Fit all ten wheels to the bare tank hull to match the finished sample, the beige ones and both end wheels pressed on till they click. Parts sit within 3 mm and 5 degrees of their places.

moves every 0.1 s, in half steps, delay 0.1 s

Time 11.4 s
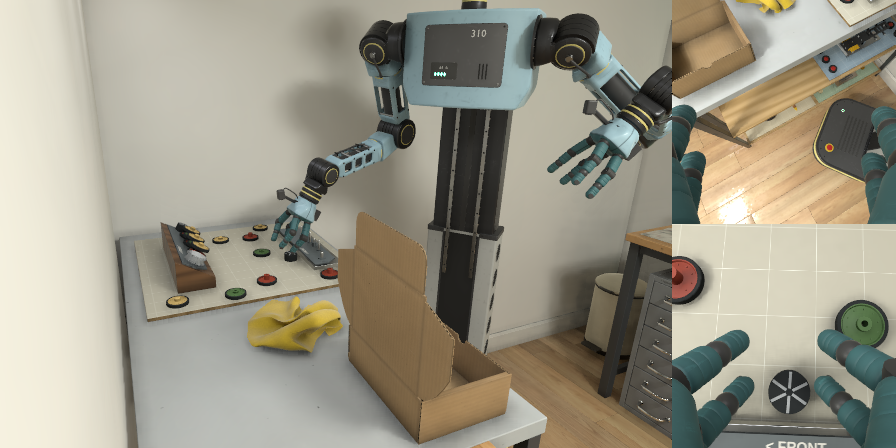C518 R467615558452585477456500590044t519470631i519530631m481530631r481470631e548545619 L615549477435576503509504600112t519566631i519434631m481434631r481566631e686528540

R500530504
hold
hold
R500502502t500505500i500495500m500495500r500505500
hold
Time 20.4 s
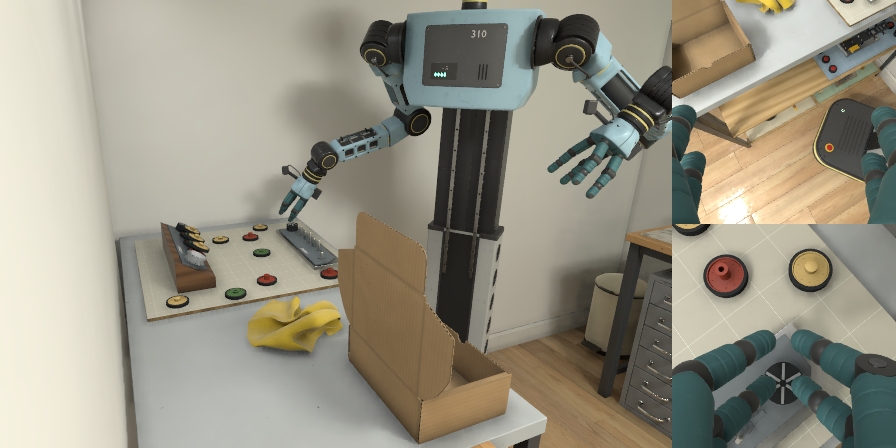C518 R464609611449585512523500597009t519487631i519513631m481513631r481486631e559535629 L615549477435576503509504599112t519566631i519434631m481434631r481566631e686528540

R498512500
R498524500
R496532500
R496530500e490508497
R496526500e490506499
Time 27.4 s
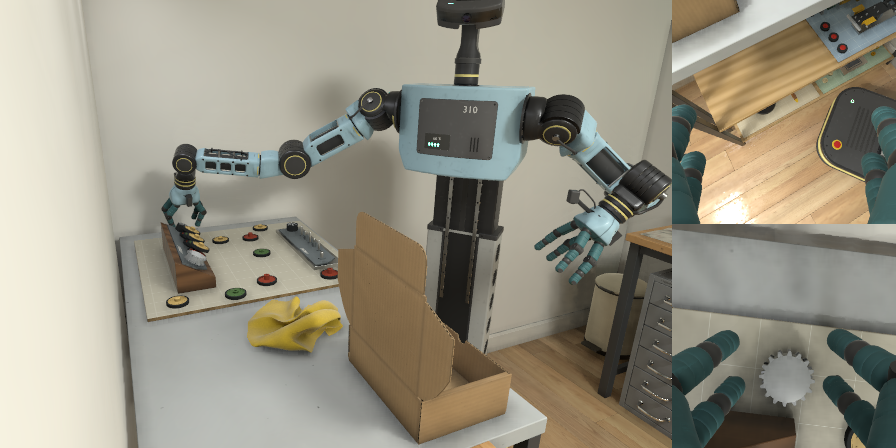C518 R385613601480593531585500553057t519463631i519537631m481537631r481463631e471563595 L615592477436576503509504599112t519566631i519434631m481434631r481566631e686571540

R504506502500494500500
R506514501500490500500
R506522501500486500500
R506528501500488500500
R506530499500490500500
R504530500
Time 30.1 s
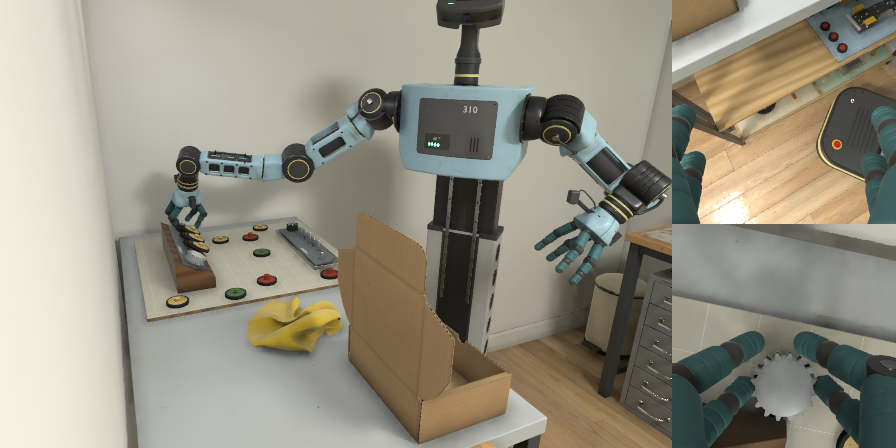C518 R385613601478593529580500560018t519480629i519514628m481529631r481471631e473565596 L615592477436576503509504600112t519566631i519434631m481434631r481566631e686571540

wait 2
R502498502
hold
R504496502
hold
R506496501
R504496502
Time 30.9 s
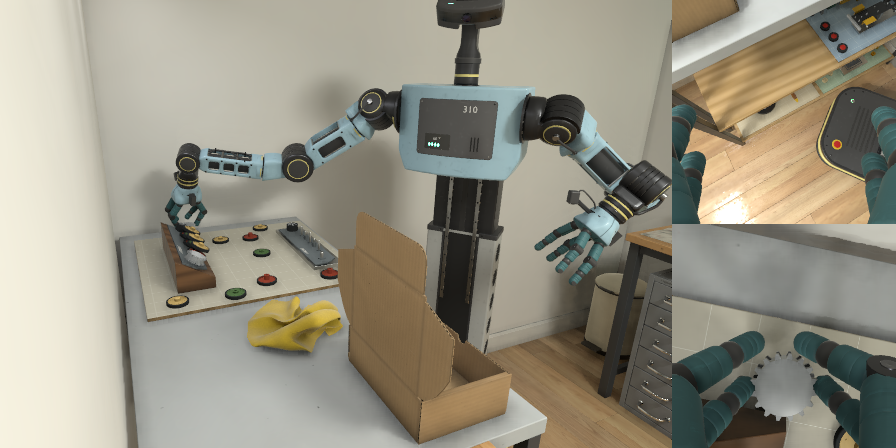C518 R385613601478593529580500560018t519480629i519514628m481529631r481471631e473566597 L615592477436576503509504600112t519566631i519434631m481434631r481566631e686571540

hold
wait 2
R502492502 L504494502
R502482502e500484504 L504484502e500486500
R502468502e500470504 L502470502e500470500
R502454502e500454502 L502454502e500454500
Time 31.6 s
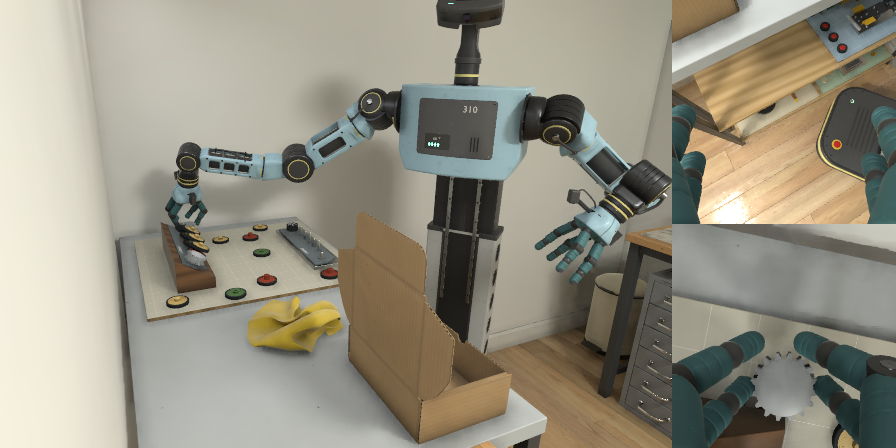C518 R386611601478593529580500560018t519480629i519514628m481529631r481471631e473564597 L615590477436576503509504600112t519566631i519434631m481434631r481566631e686570540

R502440502e500446500 L502442502e500446498
R502432502e500442500 L502434502e500444496
R502432500e500442500 L502434500e500442496
R502436500e500442500 L502438500e500442498
R502440500e500444500 L504442502e500442500
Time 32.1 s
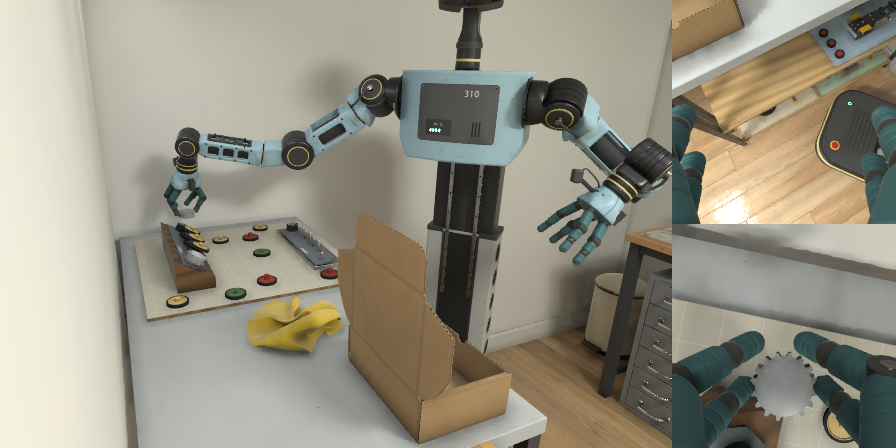C518 R386599601478593529580500560018t519480629i519514628m481529631r481471631e473553597 L615579477436576503509504600112t519566631i519434631m481434631r481566631e686558540

R502444502e500446500 L504446502e500444502
R504444502e500446500 L502446502e500446500
R504444502e500446500 L502446502e500446500
R502444502e500446500 L502444502e500444500
R502444502e500446500 L502446502e500446500
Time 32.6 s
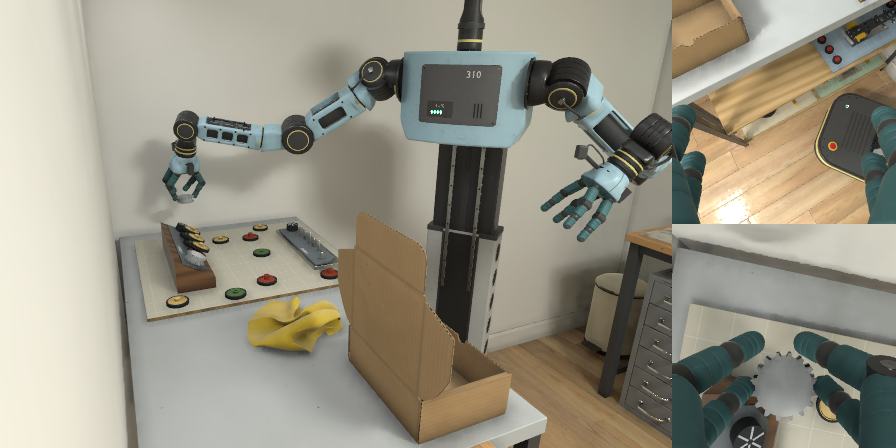C518 R386588601478593529580500560018t519480629i519514628m481529631r481471631e473542597 L615567477436576503509504600112t519566631i519434631m481434631r481566631e686547540

R502444502e500446500 L502444502e500446500
R502444502e500446500 L502446502e500446500
R502444500e500446500 L502446502e500446500
R502446500e500446500 L504448502e500446500
R502450502e500448500 L504452502e498448502
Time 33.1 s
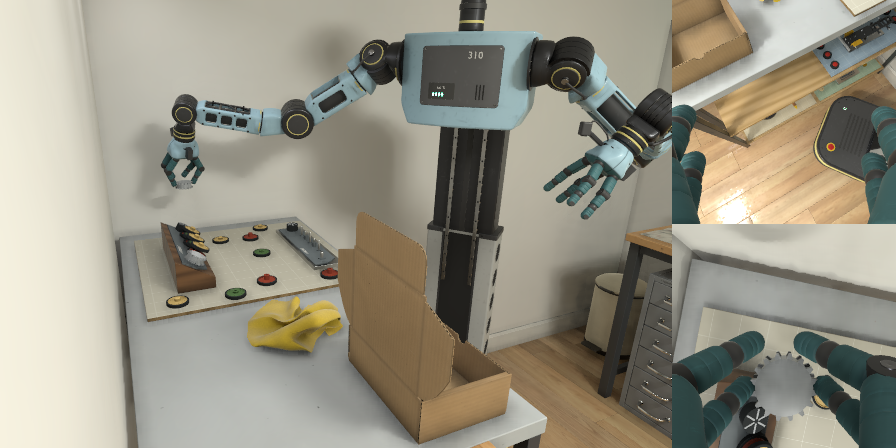C518 R386577601478593529580500560018t519480629i519514628m481529631r481471631e473531597 L615556477436576503509504599112t519566631i519434631m481434631r481566631e686536540

R504462502e502452500 L504464502e499450506
R504476502 L502478502
hold
hold
hold
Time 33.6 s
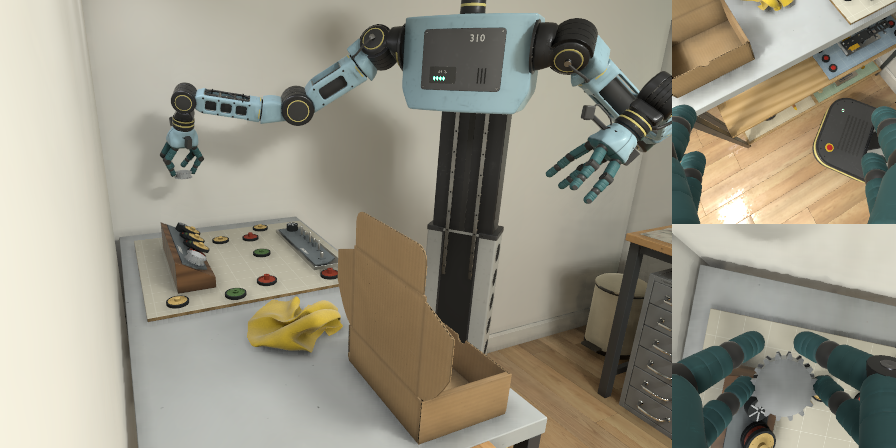C518 R386571601478593529580500560018t519480629i519514628m481529631r481471631e473525597 L615551478436576503509504599112t519566631i519434631m481434631r481566631e686530540

R517502493500492500500
R537508485500484500500
R568518472500470500500
R589526462500462500500
R607532457500454500500
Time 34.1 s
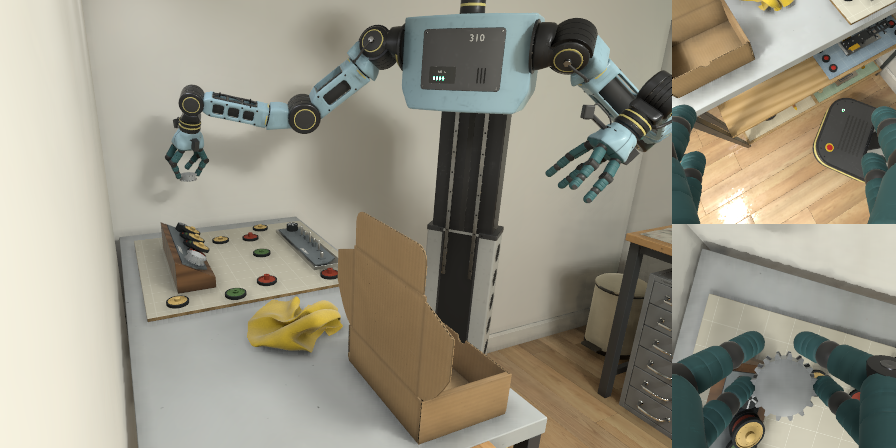C518 R393574597474593526571500570018t519480629i519514628m481529631r481471631e481534600 L615551478436576503509504599112t519566631i519434631m481434631r481566631e686530540

R612534452500452498500e600572540
R614536452500450498500e600560542
R614536450500450498500e596548542
R614538450500448498500e596538540
R614536450500448496500e594530540
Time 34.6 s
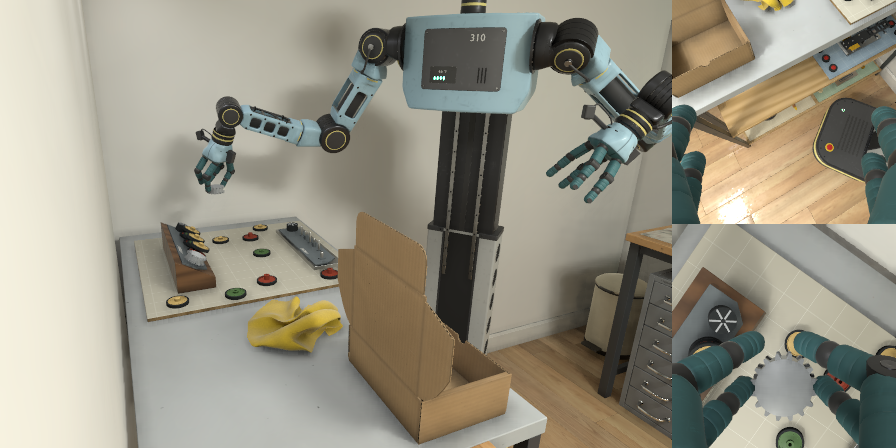C518 R415581586466593517543500590018t519480629i519514628m481529631r481471631e502547608 L615551477436576503509504599112t519566631i519434631m481434631r481566631e686530540

R614536450500450496500e590522541
R614538448500450496500e588514541
R614538448498450498500e584508541
R614538448498448498500e582500541
R614538448498448498500e576496542
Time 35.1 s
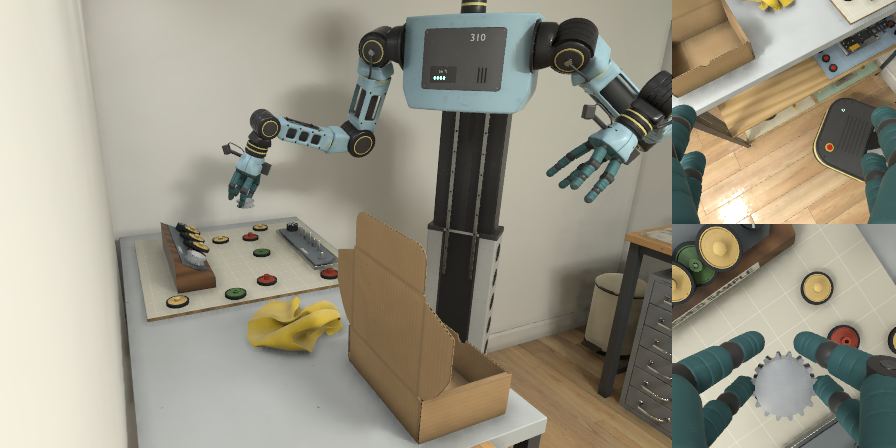C518 R438588576463593504509499600018t519480629i519514628m481529631r481471631e520550617 L615551477436576503509504599112t519566631i519434631m481434631r481566631e686530540

R614538448500448498500e570490542
R616540448500450498500i500501500e564486541
R616540448500450498500e557484539
R616540448500450498500e551482538
R616540446498448498500e543480535
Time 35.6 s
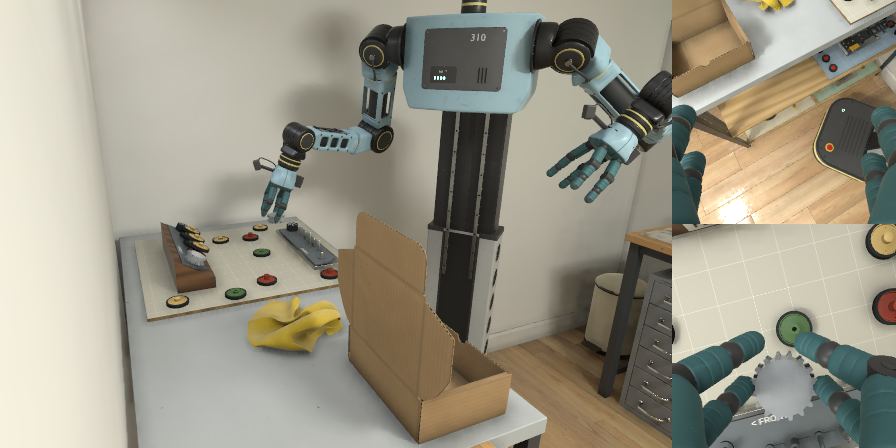C518 R461596565464593492475498597019t519480629i519515628m481529631r481471631e533547625 L615551478436576503509504600112t519566631i519434631m481434631r481566631e686530540

R616542448500448498500i500499500e537480531
R616542448498448498500e528480528
R610542453500452498500e522484522
R599542458498456498500
R572540470500468498500
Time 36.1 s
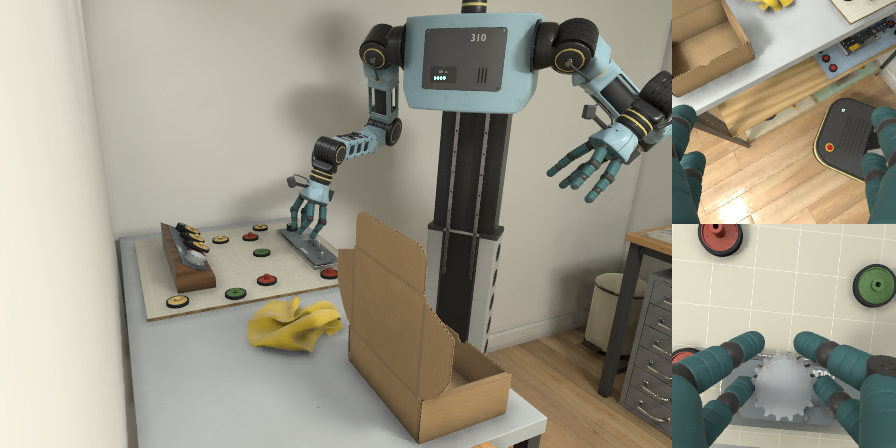C518 R483604554469593481444498583018t519480629i519514628m481529631r481471631e539544630 L615551478435576503509504599112t519566631i519434631m481434631r481566631e686530540

R545538480500480498500
R521526490i500501500
hold
Rm500485496r500515496
hold
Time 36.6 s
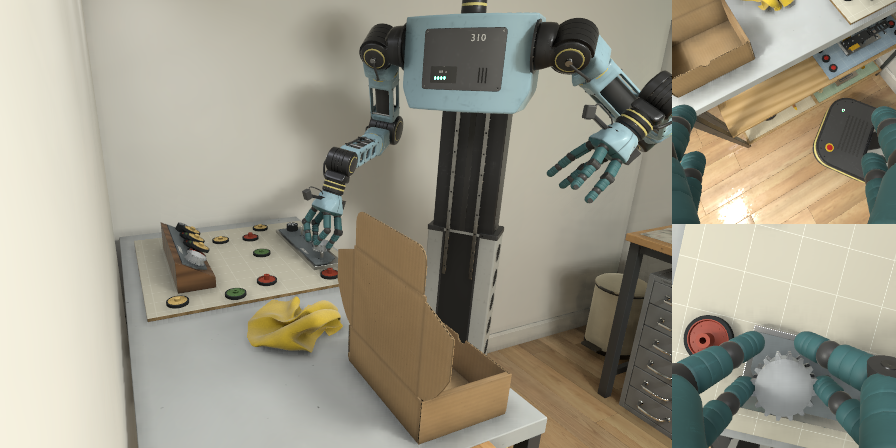C518 R489610551472593478437499577019t519480629i519515628m481529631r481471631e540544630 L615551478435576503509504600112t519566631i519434631m481434631r481566631e686530540

Rm500484496r500516496
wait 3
R496502500
hold
hold
Ri500499500
hold
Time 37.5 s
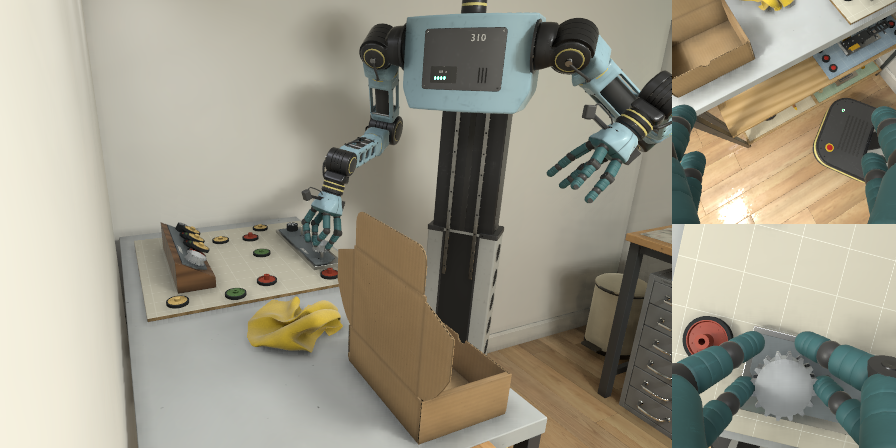C518 R489610551472593478437499577018t519480629i519514628m481529631r481471631e539544629 L615551478435576503509504600112t519566631i519434631m481434631r481566631e686530540

hold
R500504502
R502508504
R502514504
R502518504i500501500
R500524502m500485496r500515496
R500528500
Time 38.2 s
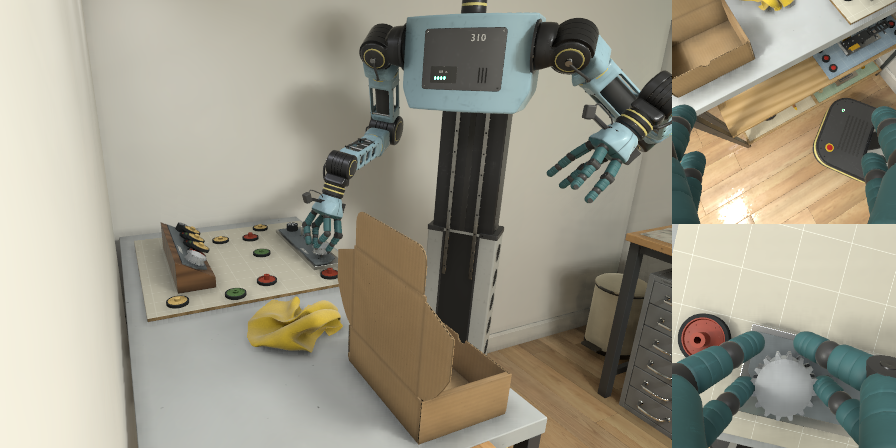C518 R489613552472593478437499577018t519480629i519514628m481529631r481471631e540544629 L615551478435576503509504599112t519566631i519434631m481434631r481566631e686530540

R500522500
Rm500484496r500516496
hold
Ri500499500
hold
hold
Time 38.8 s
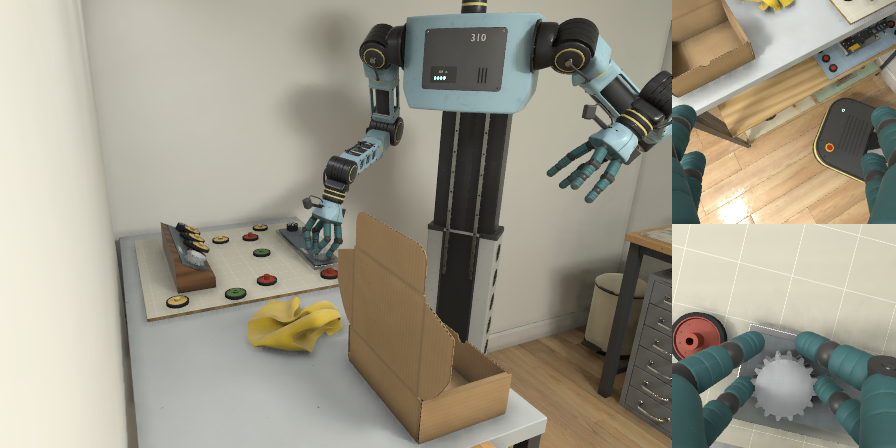C518 R489615551472593478437499577018t519480629i519514628m481529631r481471631e540545628 L615551478435576503509504599112t519566631i519434631m481434631r481566631e686530540

Rt500498500i500502500m500486496r500514496
Rt500492501i500510502m500495499r500505499
Rt500486502i500519503m500505500r500496500
Rt500486502i500520503m500508500r500492500
Rm500508500r500492500
Rm500505500
Rm500502500r500498500
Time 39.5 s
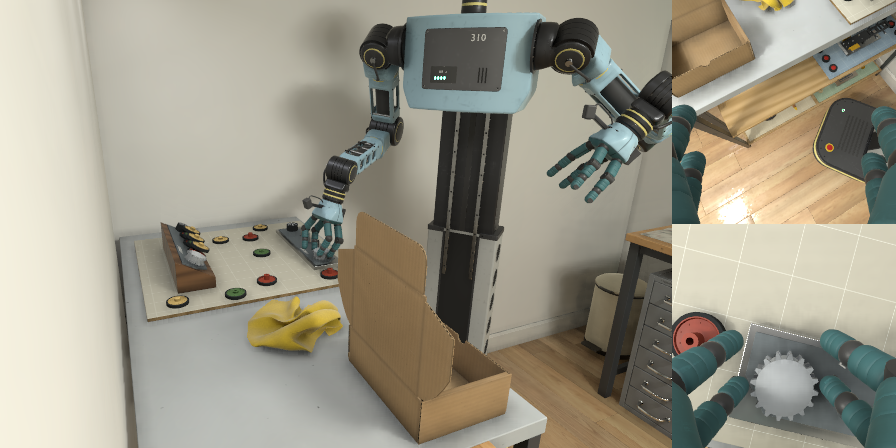C518 R489615551472593478437499577054t519464631i519535631m481536631r481464631e540545628 L615551478435576503509504599112t519566631i519434631m481434631r481566631e686530540

hold
R498494502i500501500
R498484502
R498476502
R498472502
R498478502e493496509
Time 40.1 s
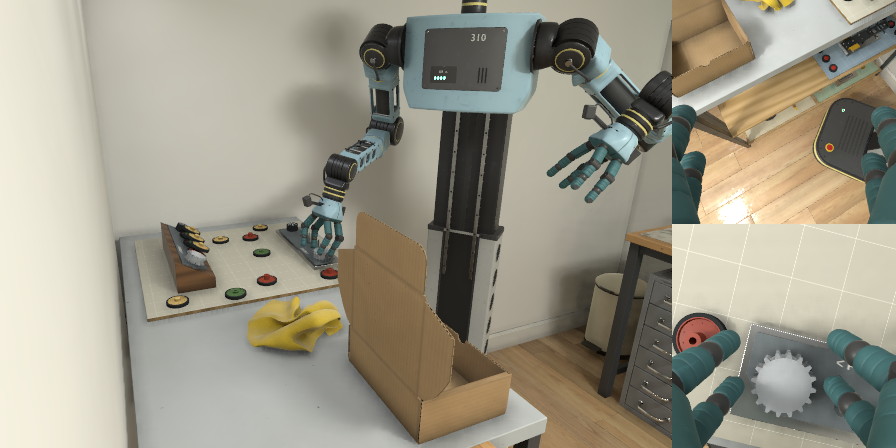C518 R489613552472593478437499577057t519463631i519537631m481537631r481463631e540544629 L615551478435576503509504599112t519566631i519434631m481434631r481566631e686530540

R498486502e493496507
Re494498504
hold
Rt500512500i500488500m500488500r500512500
hold
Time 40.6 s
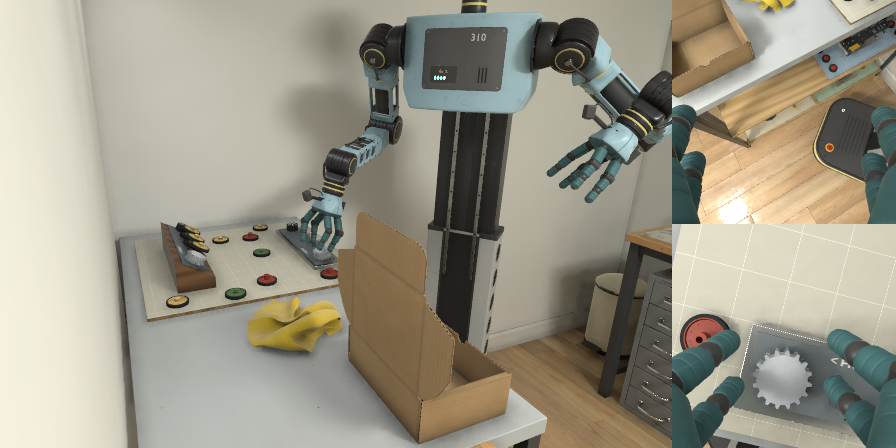C518 R489610552472593478437499577056t519464631i519536631m481537631r481463631e539544630 L615551478435576503509504600112t519566631i519434631m481434631r481566631e686530540

Rt500512500i500488500m500488500r500512500
Rt500511500i500488500m500488500r500512500
Rt500506500i500494500m500495500r500510500
Rt500505500i500494500m500495500r500505500
Rt500503499i500496499m500496499r500502499
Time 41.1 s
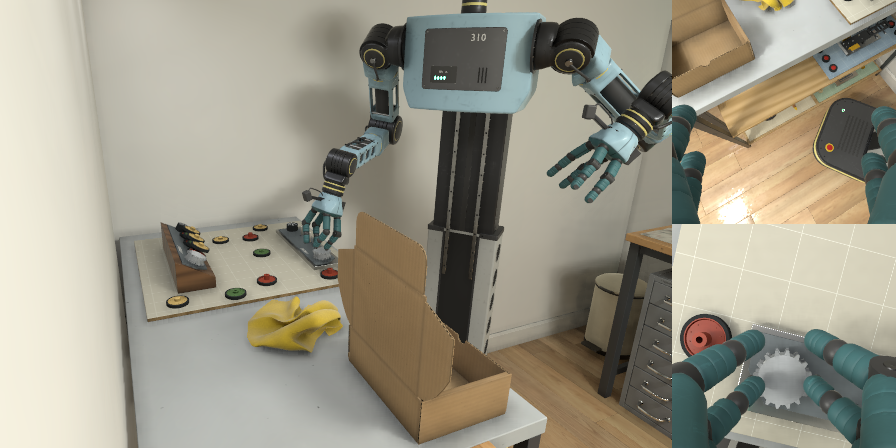C518 R489610552472593478437499577023t519481631i519520631m481521631r481481631e539544630 L615551478435576503509504599112t519566631i519434631m481434631r481566631e686530540

Rt500509497i500488496m500488496r500510496
R500504500t500501500i500499500m500497500r500502500
R500510500t500498501
R498516500m500503502r500497502
R498518500
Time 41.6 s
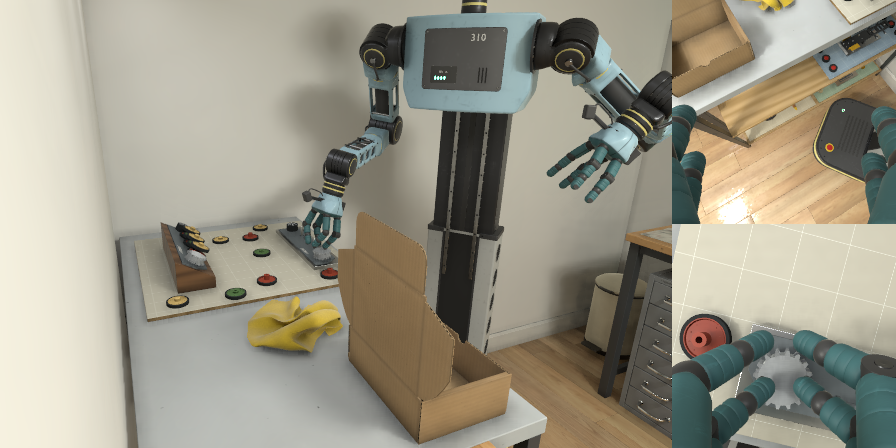C518 R489611552472594478437499577015t519484631i519516631m481516631r481484630e539544629 L615551478435576503509504599112t519566631i519434631m481434631r481566631e686530540

R498518500
R496520500m500501500r500498501
R496522500
Rr500497502
R496516502r500496502
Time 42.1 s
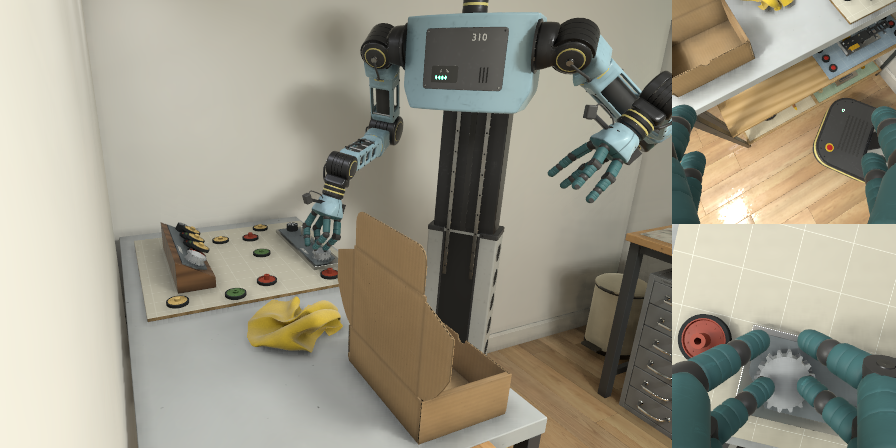C518 R489612551472593478437499577017t519483631i519517631m481517630r481485629e539544629 L616551478435576503509504599112t519566631i519434631m481434631r481566631e686530540

R498506504m500500501
R498494504r500495503
R498480504r500495503
R500474502r500495503
R500478502r500499501
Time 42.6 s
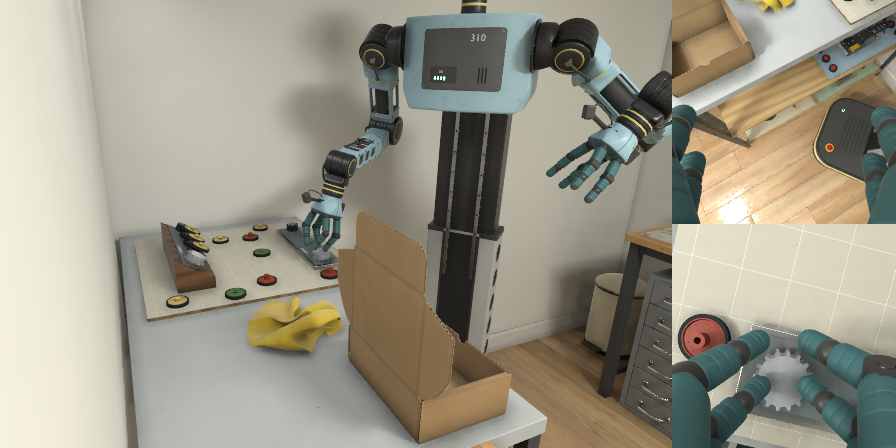C518 R489610551472594478437499577017t519483631i519517631m481518631r481481632e539544630 L615551477436576503509504599112t519566631i519434631m481434631r481566631e686530540

Rr500501499
Rr500502499
Rr500502499
hold
R498498500
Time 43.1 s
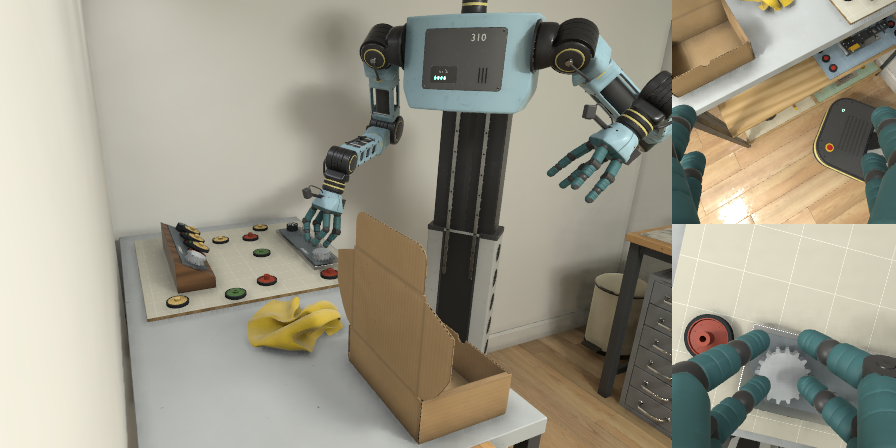C518 R489609552472593478437499577017t519483631i519517631m481518631r481482632e540544630 L615551478435576503509504599112t519566631i519434631m481434631r481566631e686530540

R500486500
R502474496498496500500t500497500i500503500m500502500r500498500
R505472488496486502500
R510480473496476502500i500502500e473498510
R515492461494464504500
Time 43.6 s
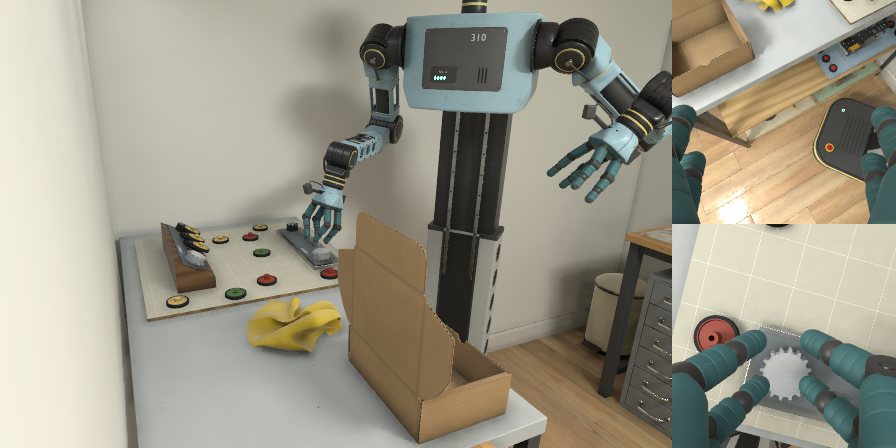C518 R490605550472593476432499574023t519480631i519519631m481519631r481481632e539543631 L615551478435576503509504599112t519566631i519434631m481434631r481566631e686530540

R516500452492456505500
R518506450490452505500
R520508448490452505500
R520512448488452505500
R520514448488452503500
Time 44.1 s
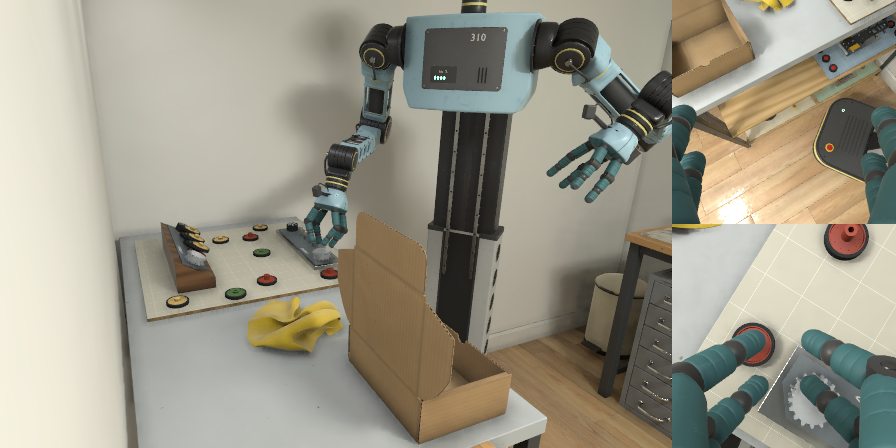C518 R494606539478590463413499549023t519480631i519519631m481519631r481481632e530544631 L615551478435576503509504600112t519566631i519434631m481434631r481566631e686530540

R518520452490452503500
R516522456490456501500
R511528469492468501500
R506530481494480501500
R503522492
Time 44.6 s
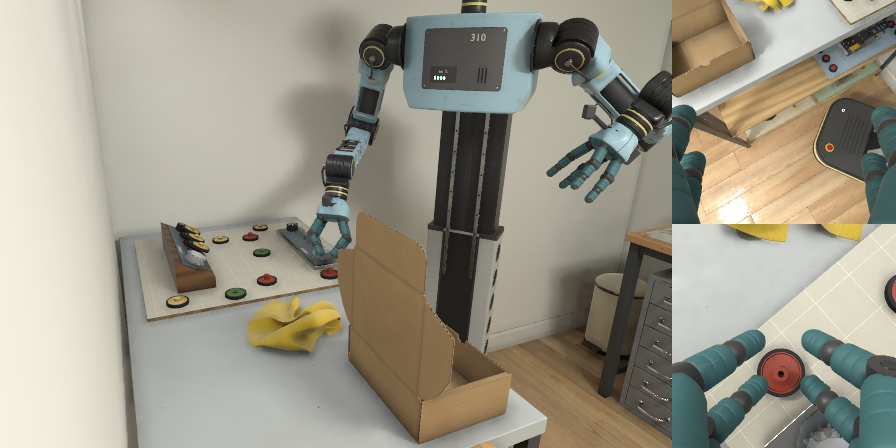C518 R497610531488588453403500524023t519480631i519519631m481519631r481481632e521544629 L615551477435576503509504600112t519566631i519434631m481434631r481566631e686530540

hold
R500504502
R500502502
hold
hold
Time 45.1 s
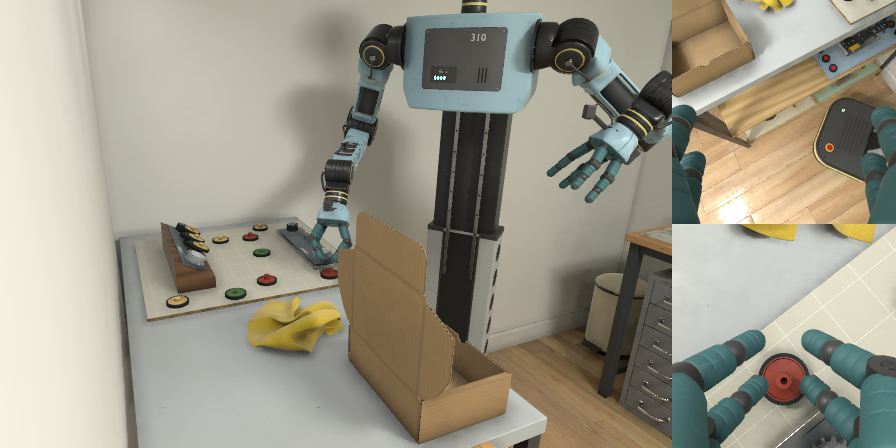C518 R497612530489587453403500523023t519480631i519519631m481519631r481481632e521545628 L615551478435576503509504600112t519566631i519434631m481434631r481566631e686530540

R500516500
R500532502
R500542502e495506490
R500538502e493504491
R498526502e494502495
Re498502496
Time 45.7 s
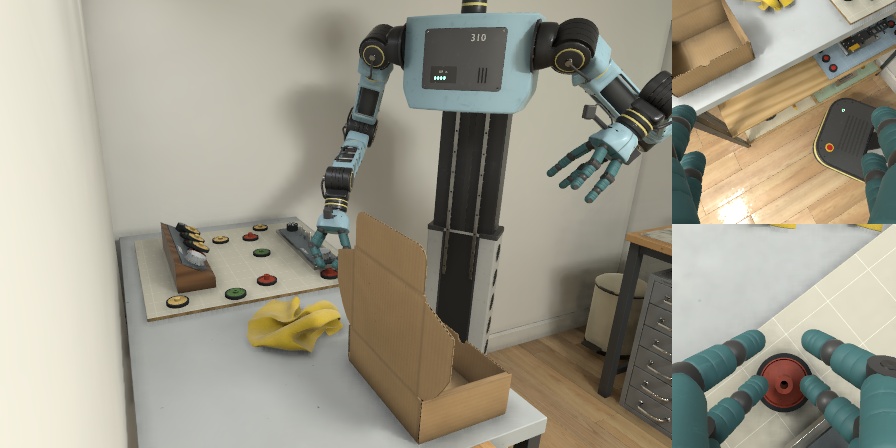C518 R497618530489587453403500523023t519480631i519519631m481519631r481481632e520545627 L615551477435576503509504600112t519566631i519434631m481434631r481566631e686530540

hold
Rt500505500i500495500m500494500r500506500
hold
Rt500506500i500495500m500494500r500506500
Rt500506500i500495500m500494500r500506500
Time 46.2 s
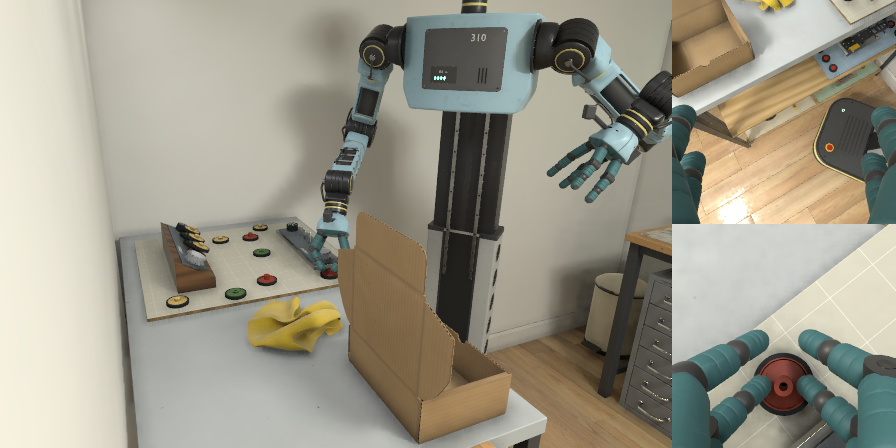C518 R497619531489587453403500523015t519484631i519516631m481515631r481485632e520546627 L615551478435576503509504600112t519566631i519434631m481434631r481566631e686530540

Rt500506500i500495500m500494500r500506500
Rt500506500i500495500m500499499r500501499
Rt500506500i500495500m500500499r500501499
Rt500505500i500495500
R500498500i500495500
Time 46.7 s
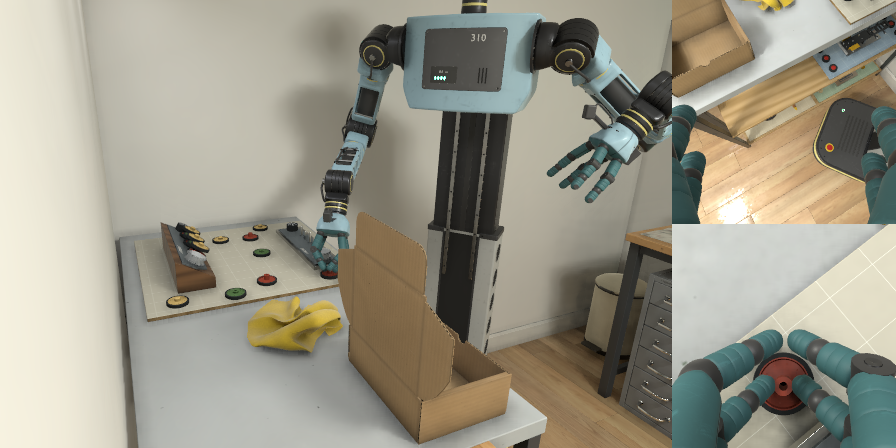C518 R497619531489587453403500523000t519493631i519509631m481514631r481486632e520546627 L615551478435576503509504600112t519566631i519434631m481434631r481566631e686530540

R500484502t500503498i500496498m500494498r500507498
R499466506i500496498m500493498
R492438525500504500500i500496497
R486422549500510500500r500506498
R480418576500516500500
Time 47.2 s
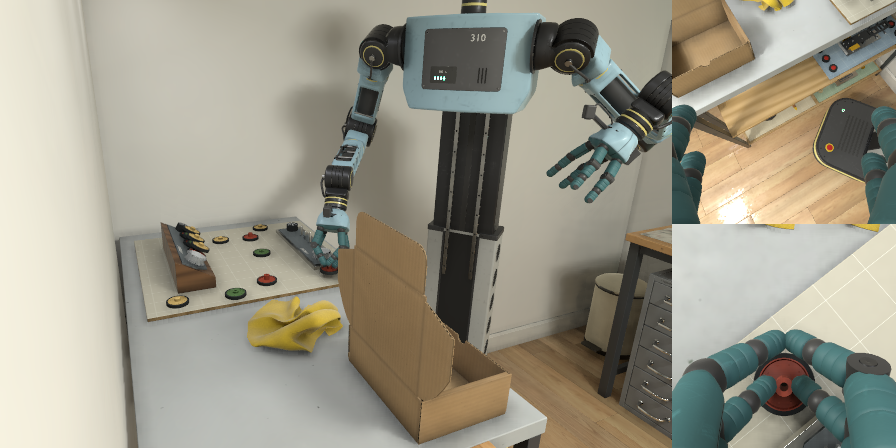C518 R496613532488587453403500524000t519495631i519507631m481513631r481487631e520543631 L615551477435576503509504600112t519566631i519434631m481434631r481566631e686530540

R474428599500522500500
R470444615500524500500
R466462623500526500500
R468484621500526500500
R471506609500524500500e537432553
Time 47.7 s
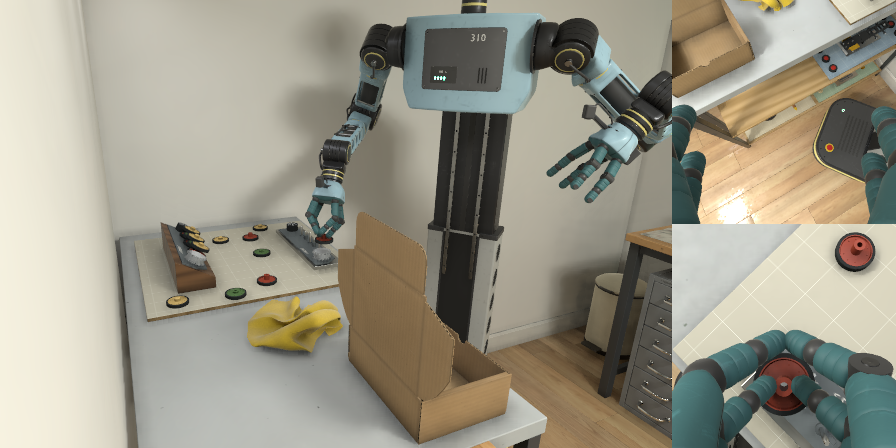C518 R491600553482587455408501538000t519495631i519508630m481513631r481487631e526529648 L615551478435576503509504599112t519566631i519434631m481434631r481566631e686530540

R478526578502518500500e525460530
R488536547e513486511
R494530519t500502499i500497499e508502499
R499518506500502502500e506504498
R498506502
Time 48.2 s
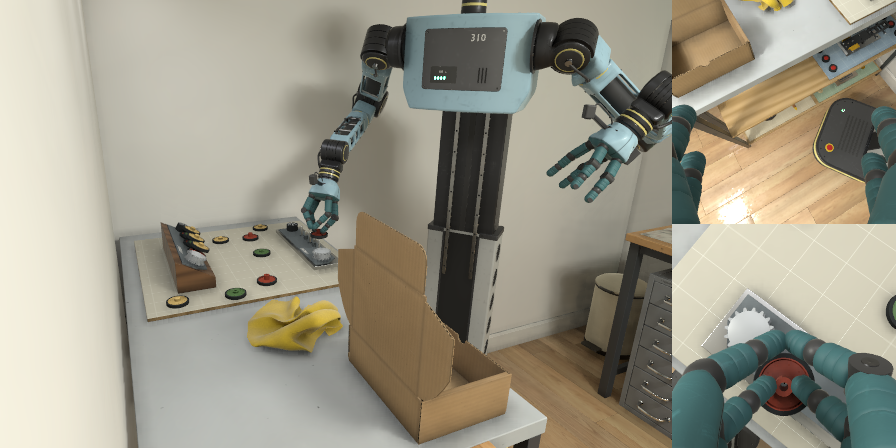C518 R488605565478588457412501547000t519495631i519508631m481513631r481487631e529524651 L615551478435576503509504599112t519566631i519434631m481434631r481566631e686530540

hold
hold
hold
R500500500
R500504500
R502510500
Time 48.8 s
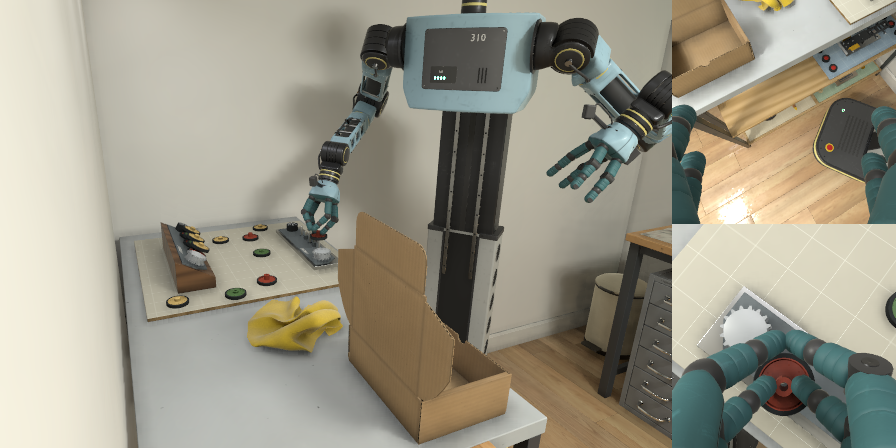C518 R488606566477587457412500547000t519495630i519508631m481513631r481487631e530524651 L615551478435576503509504599112t519566631i519434631m481434631r481566631e686530540

R500518500
R500526500
R500532500
R500536500
R500536500
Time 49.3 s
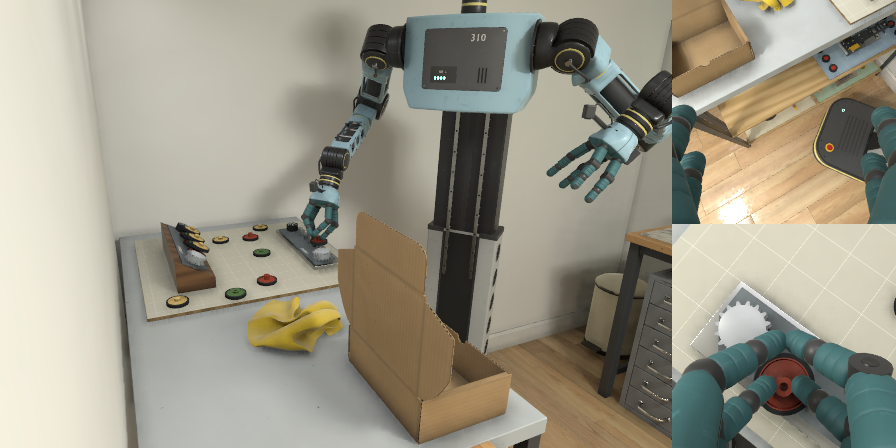C518 R488611566477587457412500547000t519495630i519508631m481513631r481487631e530526650 L615551478435576503509504599112t519566631i519434631m481434631r481566631e686530540

R500528500
hold
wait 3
Rt500500499i500498499m500495498r500505498
Rt500494500i500504500m500500499r500500499
Rt500488501i500510501m500505500r500496500
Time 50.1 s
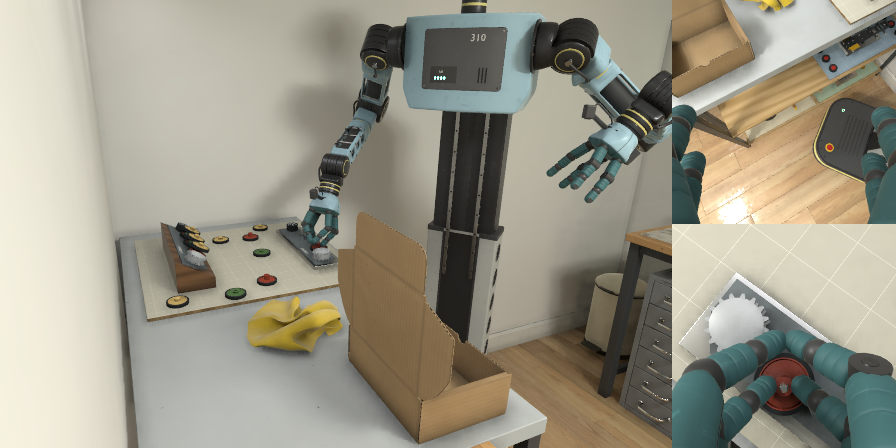C518 R488614566477587457412500547000t519494630i519508631m481513631r481487631e530528648 L615551478435576503509504599112t519566631i519434631m481434631r481566631e686530540

Rt500487501i500512501m500506500r500494500
Rm500506500
Rt500496500i500504500m500503500
Rt500499500
hold
